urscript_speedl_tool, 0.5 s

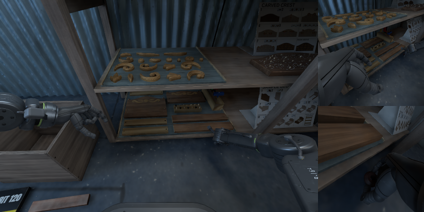R 389 711 440, -7 99 15, 93 1 38, 19, tips 14 16 90, 14 58 92, 5 37 59, -8 34 53, -18 33 47. L -192 316 250, 59 79 -16, -27 0 -96, 33, tips 13 -8 105, 13 -71 105, 5 -36 63, -8 -33 55, -18 -32 50. Base. Head 0 42. Camera 729, 0 67 74, 100 0 0

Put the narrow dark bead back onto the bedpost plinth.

speedl(in_tool([-0.020, -0.084, -0.214, -0.01, 0.00, 0.00]), a=5) # right
rq_move(202) # right
set_thumb([0.000, 0.000, 0.000]) # right
set_index([0.000, 0.000, 0.000]) # right
set_middle([0.000, 0.000, 0.000]) # right
set_ring([0.000, 0.000, 0.000]) # right
set_little([0.000, 0.000, 0.000]) # right
speedl(in_tool([0.000, 0.000, 0.000, 0.00, 0.00, 0.00]), a=5) # left
rq_move(149) # left
set_thumb([0.000, 0.000, 0.000]) # left
set_index([0.000, 0.000, 0.000]) # left
set_middle([0.000, 0.000, 0.000]) # left
set_ring([0.000, 0.000, 0.000]) # left
set_little([0.000, 0.000, 0.000]) # left
set_base([0.000, 0.000, 0.000])
set_head([0.00, 0.00])
